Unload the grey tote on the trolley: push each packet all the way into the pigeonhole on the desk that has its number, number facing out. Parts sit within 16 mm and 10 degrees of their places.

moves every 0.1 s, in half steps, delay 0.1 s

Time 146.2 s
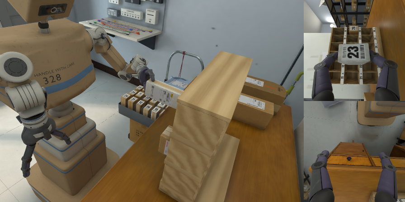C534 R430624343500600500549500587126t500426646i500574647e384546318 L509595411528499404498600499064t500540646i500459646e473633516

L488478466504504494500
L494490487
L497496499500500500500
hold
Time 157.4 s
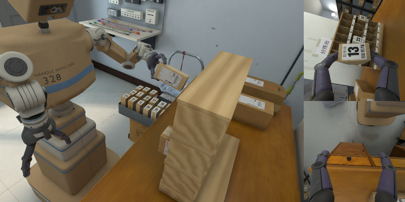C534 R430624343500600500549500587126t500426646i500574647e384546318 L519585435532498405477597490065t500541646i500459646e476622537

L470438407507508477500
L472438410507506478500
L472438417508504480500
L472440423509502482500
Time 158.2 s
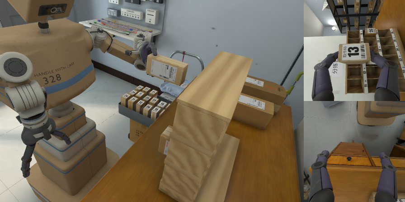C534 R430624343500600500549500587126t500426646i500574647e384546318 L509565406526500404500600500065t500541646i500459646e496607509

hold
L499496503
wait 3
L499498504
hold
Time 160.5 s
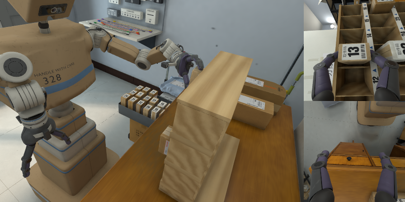C534 R430624343500600500549500587126t500426646i500574647e384546318 L547566384526500403501600500071t500544646i500457646e499595489

Lt500507500i500493500
L495498504
L485498511i500496500
L471500520t500500501i500499500
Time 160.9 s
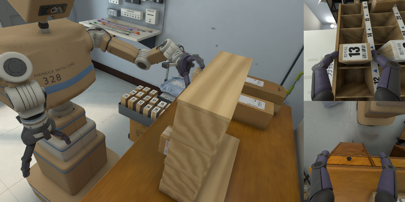C534 R430624343500600500549500587126t500426646i500574647e384546318 L547566384526500404501600500083t500551646i500451646e499595488

L455502534498500501500t500499500
L448510551497498505500
L462530574496494512500t500499500
L483550588494492519500t500495500i500505500
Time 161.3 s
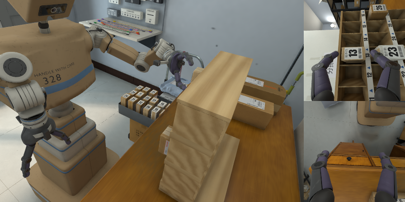C534 R430624343500600500549500587126t500426646i500574647e384546318 L538569395529500404497600499083t500550646i500451646e497605498

L502562594491490524500
L512566593492488526500
L514568592493486528500i500505500
L514568592493486528500t500491500i500516499
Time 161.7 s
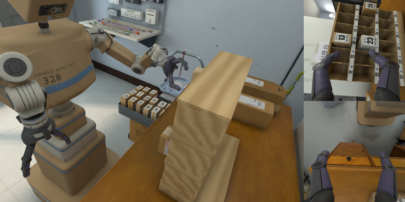C534 R430624343500600500549500587126t500426646i500574647e384546318 L539581411536500407482598493074t500545646i500455646e492614510

L516568592493486528500t500501500i500505500
L517570594493484528500t500501500i500496500
L515570594493484530500t500504500
L512570593493484530500
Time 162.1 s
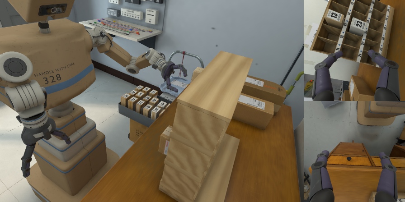C534 R430624343500600500549500587126t500426646i500574647e384546318 L543597432546505411462591485069t500544646i500458646e479624528

L511568594495484529500
L508568592495482529500
L509568594495482529500
L506568593495482529500
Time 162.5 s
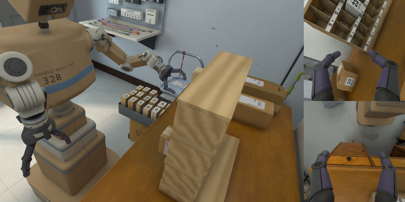C534 R430624343500600500549500587126t500426646i500574647e384546318 L546612451555512417446581476072t500545646i500456646e467626540

L504568594495482529500e446510533
L502568594495480529500
L500566593494480527500
L499564596496480527500
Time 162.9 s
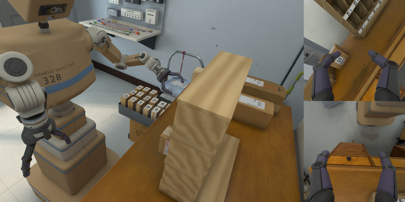C534 R430624343500600500549500587126t500426646i500574647e384546318 L547626471562521424435567465072t500545646i500456646e455627547

L496562594497480528500
L492562596497480528500
L488562595496478527500
L484560596496478527500
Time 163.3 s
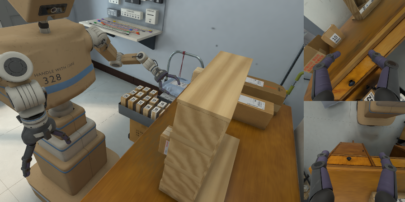C534 R430624343500600500549500587126t500426646i500574647e384546318 L545640491567531432429553454072t500545646i500456646e446626553

L482558595496478527500
L478558596496480527500
L473558596496478527500
L471554594496478527500
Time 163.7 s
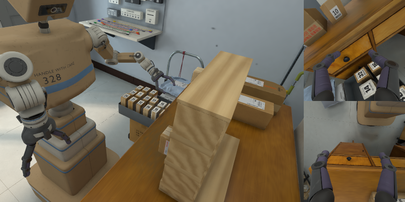C534 R430624343500600500549500587126t500426646i500574647e384546318 L542651509569541440428540444072t500545646i500456646e440625556

L467554596496478527500
L466552594496478527500
L464552593496478527500
L460552594496478527500
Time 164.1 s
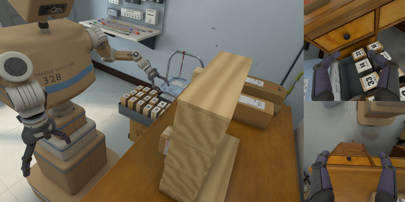C534 R430624343500600500549500587126t500426646i500574647e384546318 L535665531568553450432522430072t500545646i500456646e433621559

L459550590498478526500
L459550590498478526500
L459550590496478527500
L459546584496478527500
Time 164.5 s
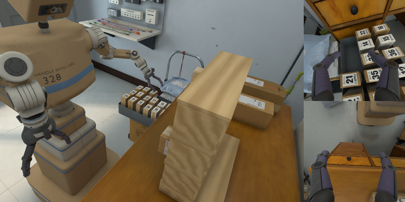C534 R430624343500600500549500587126t500426646i500574647e384546318 L527675548565563458439510421072t500545646i500456646e431618562

L464536569499482522500
L474524553501486515500
L485512530501492508500
L492504513
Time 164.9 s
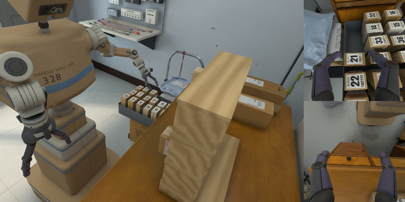C534 R430624343500600500549500587126t500426646i500574647e384546318 L521683561561571464448501414072t500545646i500456646e432615564

L497498503501498502500
hold
hold
hold
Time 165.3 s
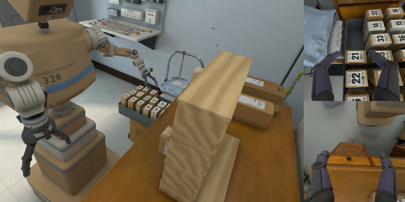C534 R430624343500600500549500587126t500426646i500574647e384546318 L521683562560572465449500414072t500545646i500456646e432615564

hold
hold
L499496496
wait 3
L497518499500502500500t500504500i500496500
L499540498
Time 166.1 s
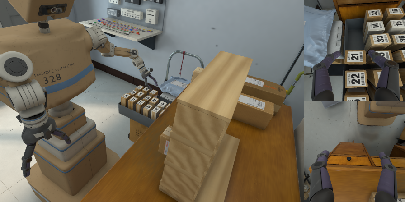C534 R430624343500600500549500587126t500426646i500574647e384546318 L521683562560572465449500414072t500545646i500456646e432615564

L499556498500504500500
L500560500
L498548501
L498534501502502499500t500493500i500507500
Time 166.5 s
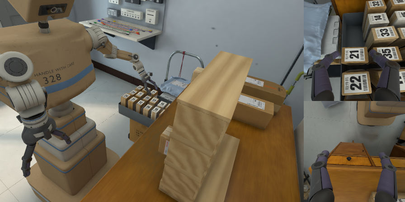C534 R430624343500600500549500587126t500426646i500574647e384546318 L521694561559572463447500415079t500548646i500452646e438617562

L497518499t500487500i500513500
L499506498t500488500
L498500501t500496500i500508500
L498496501t500484498i500526496
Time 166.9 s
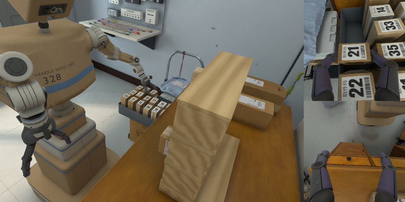C534 R430624343500600500549500587126t500426646i500574647e384546318 L521699561559572463446501416069t500543646i500457646e441619561

L498484501t500471493i500543487
L497468499t500466491i500548484
L497442499t500465490i500548483
L497422499
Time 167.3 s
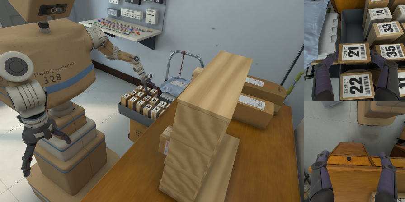C534 R430624343500600500549500587126t500426646i500574647e384546318 L521695562559572463446501416066t500541646i500459646e439618561

L497400499i500549483
L499388498
L499380498e477456527
L499382496
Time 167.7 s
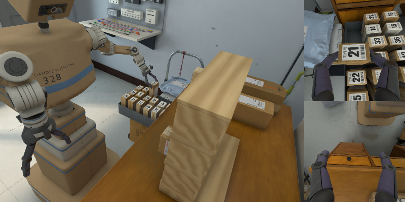C534 R430624343500600500549500587126t500426646i500574647e384546318 L521675562559572464447501415065t500541646i500459646e431613565

L501384491499504496500
L506394481501508491500
L511416463506514481500
L514438447510520473500
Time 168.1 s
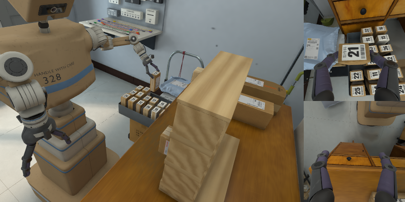C534 R430624343500600500549500587126t500426646i500574647e384546318 L522651558562569463443506418065t500541646i500459646e428605569

L515450438511524471500
L512458437511526471500
L510460435511526471500
L509460434511526469500
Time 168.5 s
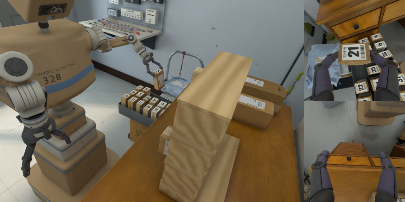C534 R430624343500600500549500587126t500426646i500574647e384546318 L525643546567561458434524429065t500541646i500459646e426608568

L507460432509526470500
L506458430509526470500
L505458433509526470500
L505456433509526470500
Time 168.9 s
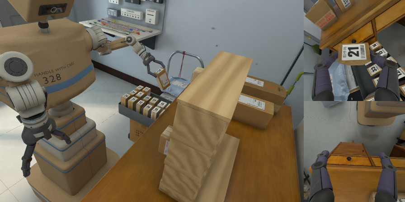C534 R430624343500600500549500587126t500426646i500574647e384546318 L527634530571548448429545446065t500541646i500459646e425613565

L502454432509526470500
L502454432509526470500
L502454430508526468500
L502454430508526468500
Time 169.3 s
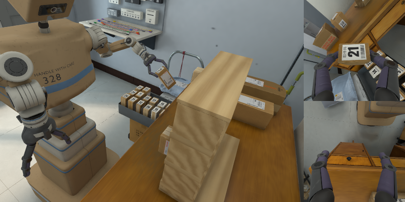C534 R430624343500600500549500587126t500426646i500574647e384546318 L528626518570538439432562460065t500541646i500459646e427615564

L499456429506526468500
L500458424506526468500
L498458420504526469500
L499458416504526469500
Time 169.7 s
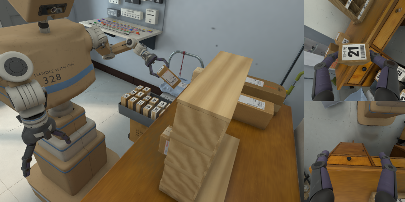C534 R430624343500600500549500587126t500426646i500574647e384546318 L529617500564525427443579477065t500541646i500459646e434619561

L498460412504526469500
L494462409504526469500
L493464405504526469500
L491462399502526468500
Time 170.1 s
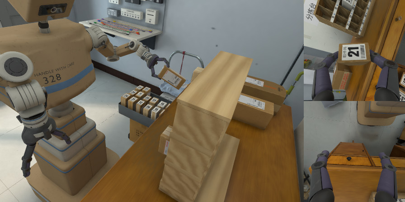C534 R430624343500600500549500587126t500426646i500574647e384546318 L528610483556516418456589488065t500541646i500459646e441620560

L489462394502526468500
L488462390502524468500
L491464391502524468500
L493462393502522470500
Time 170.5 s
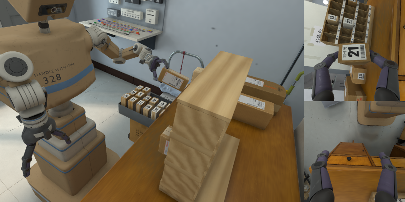C534 R430624343500600500549500587126t500426646i500574647e384546318 L526602458541505409479598496065t500541646i500459646e458622552

L496462400503520472500
L498460406504518473500
L501462422503516478500
L500470443503512484500
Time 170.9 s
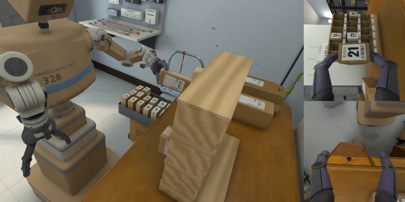C534 R430624343500600500549500587126t500426646i500574647e384546318 L526595439529501404497600500065t500541646i500459646e473620542

L500482470
L499492490
L498496501
hold
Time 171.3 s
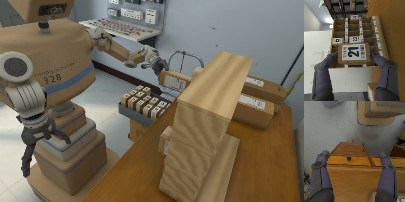C534 R430624343500600500549500587126t500426646i500574647e384546318 L526593435526501404500600501065t500541646i500459646e476619539

hold
hold
hold
L498498501
hold
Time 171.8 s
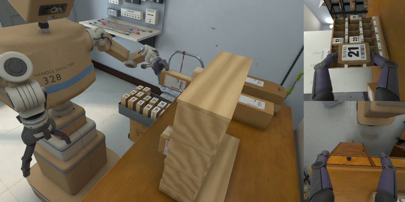C534 R430624343500600500549500587126t500426646i500574647e384546318 L526593435527501404500600501065t500541646i500459646e476619539

hold
L496496501
L496496501499500498500
L507496496
L526496485
L542494475
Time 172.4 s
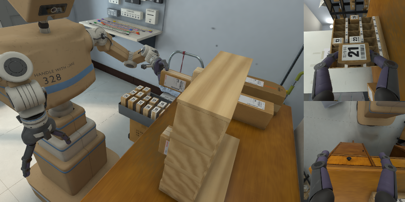C534 R430624343500600500549500587126t500426646i500574647e384546318 L527593434526500404500600500065t500541646i500459646e478619537

L553494469499500498500
L560494465
L565496461
L574498456
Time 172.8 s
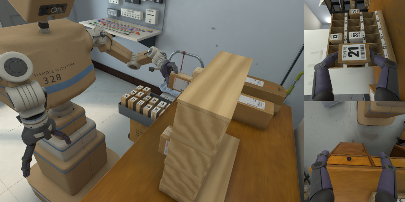C534 R430624343500600500549500587126t500426646i500574647e384546318 L539592427526500403501600500065t500541646i500459646e486616527

L581502452
L578504455
L569502460
L555500469t500482497i500527495
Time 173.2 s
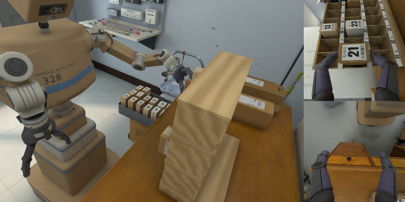C534 R430624343500600500549500587126t500426646i500574647e384546318 L553593419526500403501600500065t500541646i500459646e492611517

L538498476t500499500i500500501
L523498486t500502500i500498500
L509496495t500504500i500497500
L502496499t500507500i500494499
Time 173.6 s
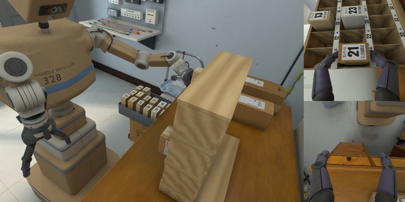C534 R430624343500600500549500587126t500426646i500574647e384546318 L563594413526500403501600500071t500544646i500456647e497605509

Lt500507500i500494500
L489498506i500496500
L477498512t500501500
L462498525
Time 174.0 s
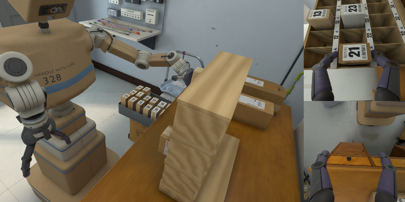C534 R430624343500600500549500587126t500426646i500574647e384546318 L563594413526500403501600500083t500551646i500451647e497605509

L448500541499500503500t500499500
L447514562499496509500
L462530582496492518500
L478542598494488527500t500497500i500504500
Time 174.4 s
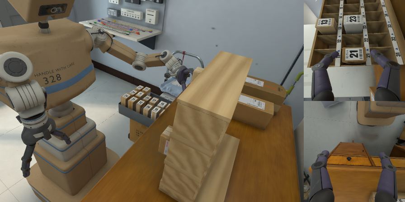C534 R430624343500600500549500587126t500426646i500574647e384546318 L553596423529501404497600500083t500550646i500451647e489615523

L490548603494486532500t500486500i500520499
L496552601494484532500t500496500i500504500
L500552599494484532500t500495500i500509499
L501552601493482534500t500504500i500494500
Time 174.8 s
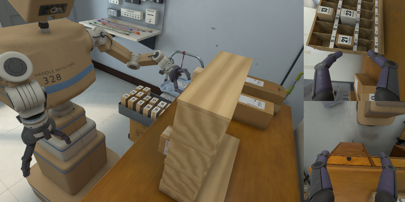C534 R430624343500600500549500587126t500426646i500574647e384546318 L552605441537504407478597495062t500541646i500462646e480619534

L501554601493482534500i500495500
L499556602494480534500
L495554599494480534500
L491552598494480534500
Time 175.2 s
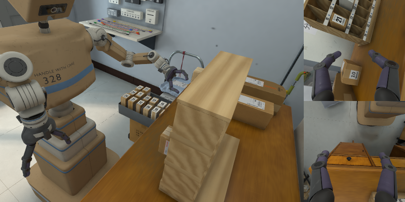C534 R430624343500600500549500587126t500426646i500574647e384546318 L552617462547510412457589487071t500545646i500457647e469621545

L487554599494480534500
L483554601494480534500
L480554598494478532500
L478554596496478531500
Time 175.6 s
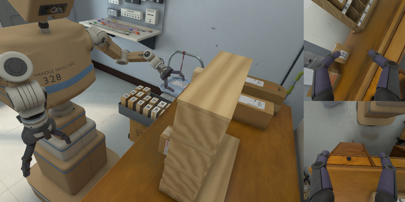C534 R430624343500600500549500587126t500426646i500574647e384546318 L550630486557520420438575475072t500545646i500456646e454621554

L473552596496478531500
L470552599495478529500
L468554598495476529500
L464552594495476529500
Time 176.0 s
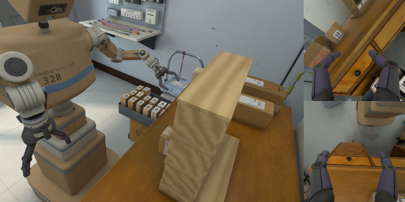C534 R430624343500600500549500587126t500426646i500574647e384546318 L545641506563530429429560462072t500545646i500456646e444620559

L461552591495476529500
L457550593495476529500
L454550589495476529500
L452548588495476529500
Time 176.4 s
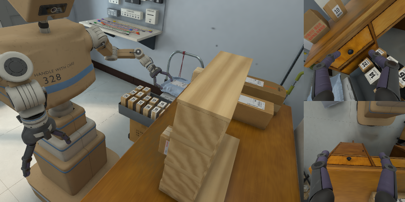C534 R430624343500600500549500587126t500426646i500574647e384546318 L538651523567540437426545450072t500545646i500456646e437619561

L449550585495474529500
L446550584495474529500
L444550583494474527500
L441550581495474529500
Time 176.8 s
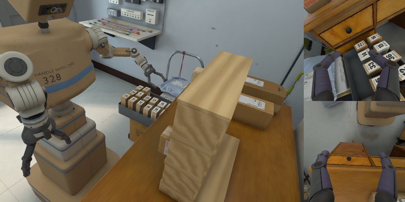C534 R430624343500600500549500587126t500426646i500574647e384546318 L528663541568551447429527435072t500545646i500456646e429617563

L440548579497474528500
L440548579497474528500
L439546576494474527500
L445538567496476525500
